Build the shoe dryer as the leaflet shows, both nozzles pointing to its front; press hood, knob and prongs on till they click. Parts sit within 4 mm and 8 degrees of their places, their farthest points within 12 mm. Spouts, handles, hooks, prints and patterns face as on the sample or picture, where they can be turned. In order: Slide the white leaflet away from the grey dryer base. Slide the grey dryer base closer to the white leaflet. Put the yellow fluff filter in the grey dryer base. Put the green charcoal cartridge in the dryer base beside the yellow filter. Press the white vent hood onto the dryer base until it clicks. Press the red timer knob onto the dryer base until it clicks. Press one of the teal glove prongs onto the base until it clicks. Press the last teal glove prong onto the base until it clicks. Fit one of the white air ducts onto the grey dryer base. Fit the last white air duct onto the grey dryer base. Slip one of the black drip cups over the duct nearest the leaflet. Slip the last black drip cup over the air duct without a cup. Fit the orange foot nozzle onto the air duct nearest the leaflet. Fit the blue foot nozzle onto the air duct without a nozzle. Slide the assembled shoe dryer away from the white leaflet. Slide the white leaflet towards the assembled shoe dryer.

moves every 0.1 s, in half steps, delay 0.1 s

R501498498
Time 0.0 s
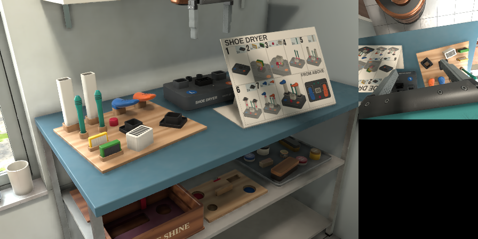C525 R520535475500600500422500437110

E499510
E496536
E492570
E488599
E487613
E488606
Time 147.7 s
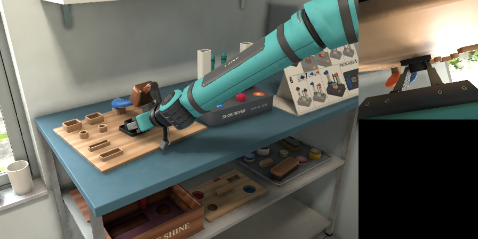C525 R461603482440547565426500432041

R547392513500536500500
R553394521500544500500
R555402530500550500500
R555408533502552501500
R555412537502554501500
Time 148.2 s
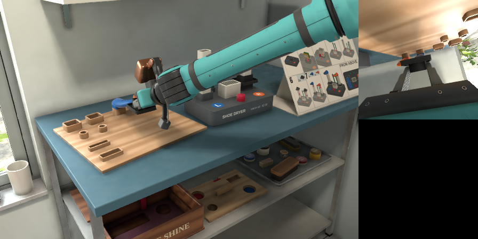C525 R469585484455547576414500449041

R555414538504554500500
R555416540504554500500
R554418539504554499500
R554420539504554501500
R554422539504554501500
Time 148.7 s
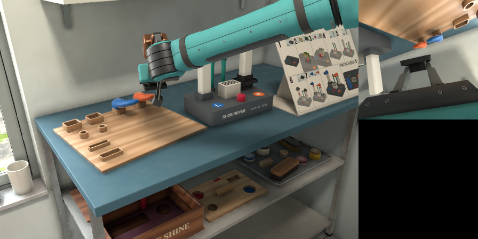C525 R480568492486546588401500485041

R554424537504554500500
R554426537504554500500
R555428537504554500500
R555430537506554499500
R556434536504554499500
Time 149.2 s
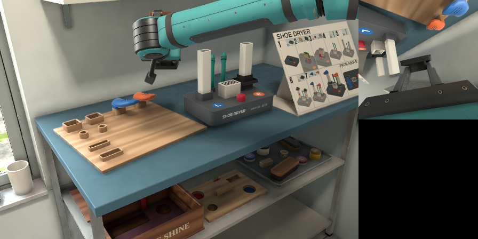C525 R488555498514545588401500515041

R555438537504554499500
R559444537502554499500
R561450537502554499500
R563460537502554499500
R564466538500554500500
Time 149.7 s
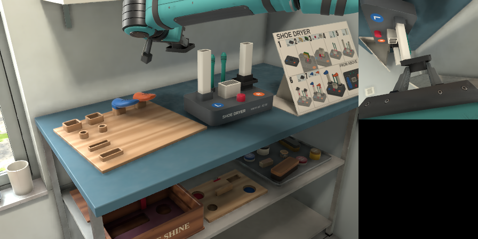C525 R499545505543544579412500548041

R565476539498554501500
R566484539498552501500
R564494538497550503500
R559506535499548501500
R548522527497540503500
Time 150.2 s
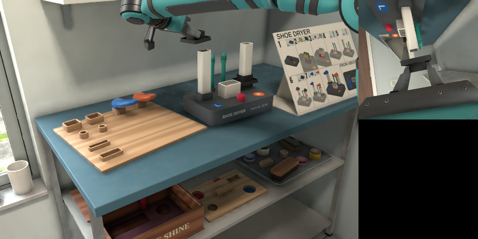C525 R510541512566545560433500574041

R537534521499530502500
R522536513499520502500
R513530506
hold
R503510499
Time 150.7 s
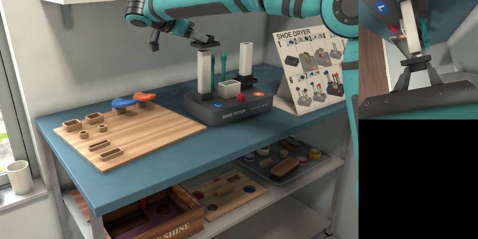C525 R517546516576547545449500586041

hold
hold
hold
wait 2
R500502500
R498506499
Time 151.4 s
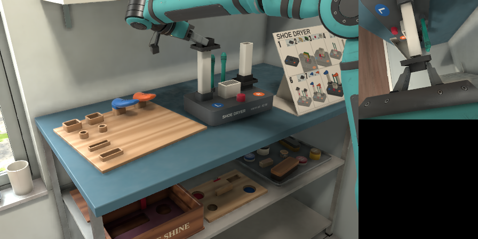C525 R517548516576547544450500587041

R498510499
R501512498
R503516499
R503522499
R503540499
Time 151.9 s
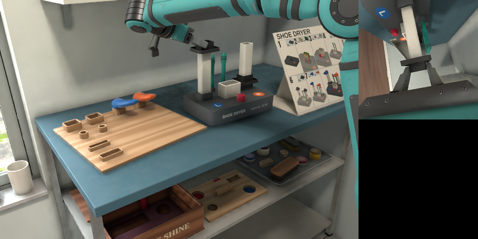C525 R517551516576547544450500587041

R503560499
R503578499
R503588499
R501592498
R501592498
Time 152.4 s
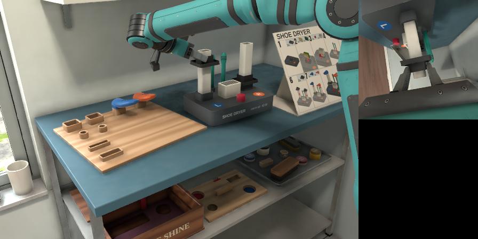C525 R517563517576547544450500586041

R501594498
R503592499
R503582499
R503568499
R503546499499498502500
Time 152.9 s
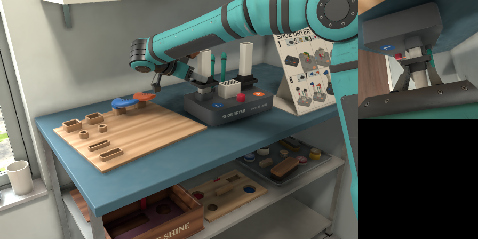C525 R516581516577547544450500587041

R503532499
hold
hold
hold
hold
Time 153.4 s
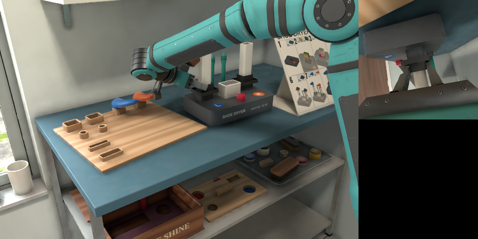C525 R517585516576547545449500586041

R503500499499500502517
hold
hold
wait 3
R486488492
R471480483500498500500
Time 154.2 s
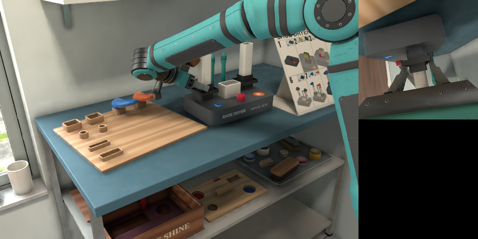C525 R517586516576548545449500586058

R449474479499488502500
R436474483497476505500
R433478494495464509500
R436484506492456512500
R442490512490452510500
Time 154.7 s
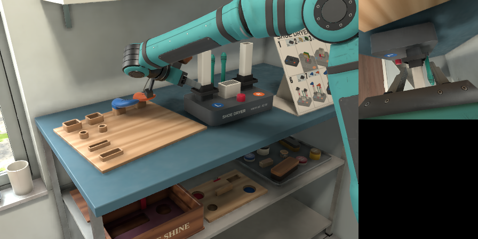C525 R507582514569550552439500579058

R446492518490450510500
R450496519489450509500
R450496520490450510507
R451496520488450510500
R453496520487450509500
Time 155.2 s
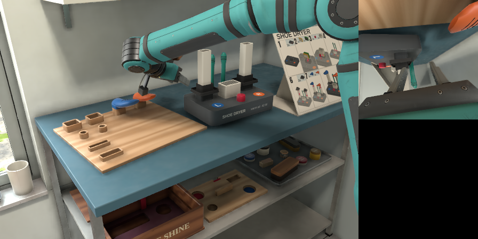C525 R497581517549557566419501559063

R454496520488450508500
R454496521488450507500
R457496520487450506500
R456498519487448505500
R457498518487448504500
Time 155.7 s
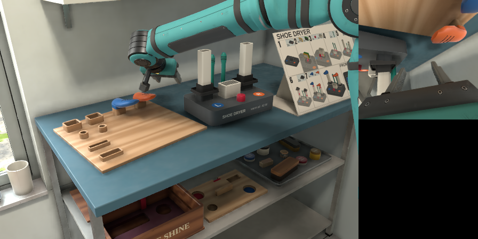C525 R488581521524565572405501531065

R457500517486450503500
R458498518486450502500
R460500516486450502500
R459500516486450501500
R460502513486450500500
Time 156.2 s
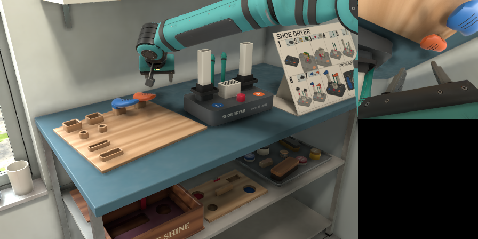C525 R479582525497572569400501495065

R459502515486450499500
R461504514486450498500
R460506514488450497500
R463510512488450497500
R464514511489452496500
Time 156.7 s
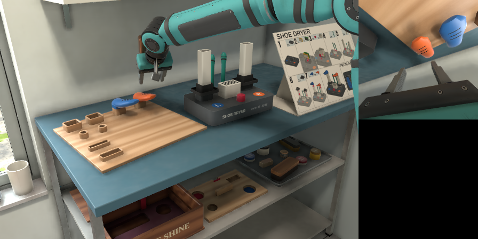C525 R471583527479578559406501466065

R468518508489454495500
R476520508489462495500
R481522505490468497500
R486522503494478498500
R490522503496486499500
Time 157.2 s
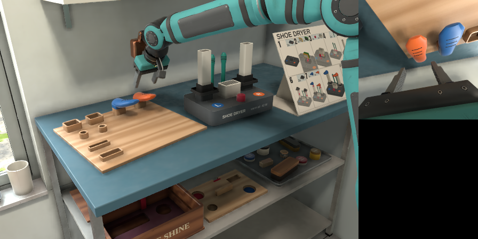C525 R465587529467583545420500440065

R496514502498492499500
hold
hold
hold
hold
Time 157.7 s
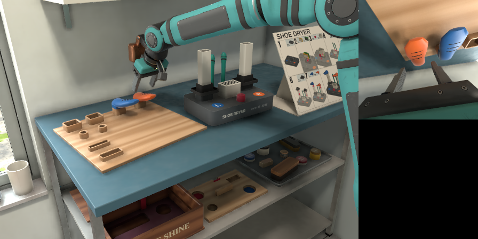C525 R464590529465584542423500436065

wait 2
R496510505
R490524512
R482542522
R478554526
R480554527
R482546524
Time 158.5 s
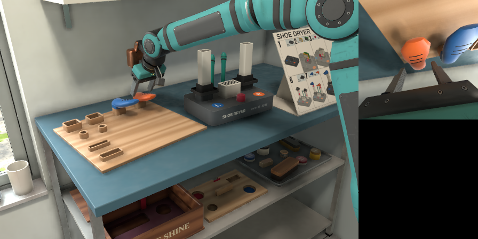C525 R461596533465584542423500436065

R487532518
R491520511500500500460
R496510505500500500460
R499504502500500500460
R500502500500500500460
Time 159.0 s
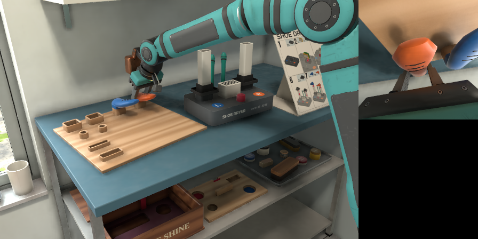C525 R459602536465584542423500436042

R500502500500500500490
R500502500500500500490
R500502500500500500490
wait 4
R500500500498500499500
R499496502495500496500
R499490502494500495500
R499478502494500495500
R500460500
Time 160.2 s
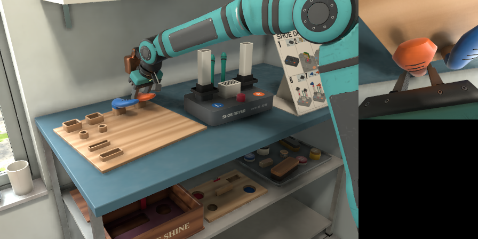C525 R459602536467586539423500436042

R501440498
R507418485
R514402467503498503500
R527396439508500506500
R542396418512502510500
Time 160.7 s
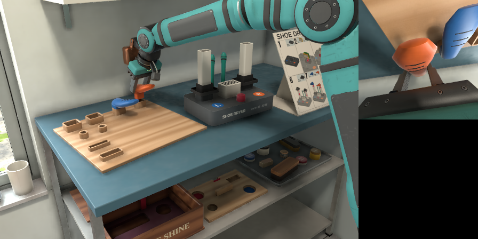C525 R459592534468586539423500436042

R563400409518506515500
R582400415523508519500
R595398431525510520500
R605396449523510519500
R613392469520510516500
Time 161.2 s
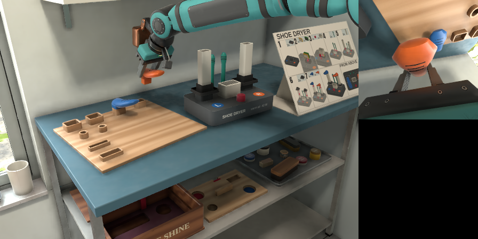C525 R472571519461577551421500439042

R615392487516508512500
R616392504511504508500
R618394518508502506500
R620404532
R625412542502498501500
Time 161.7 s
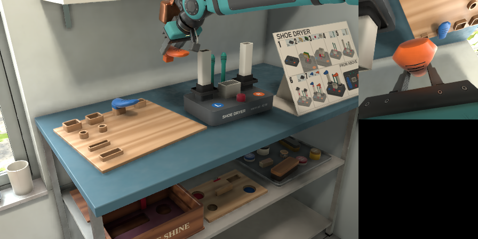C525 R491553517458569559419499442042

R630426551500496497500
R636440558498494496500
R637454563498494496500
R640464564495496496500
R641474566492498494500
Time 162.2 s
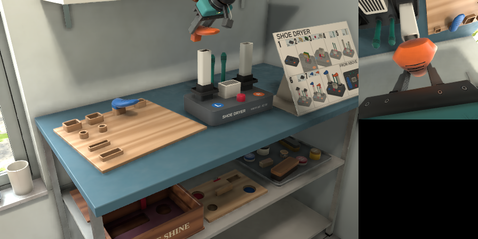C525 R515539527456569557420500440042

R642482564489500491500
R646492563484504488500
R647498556479510484500
R633510540475516480500
R612520524473522480500
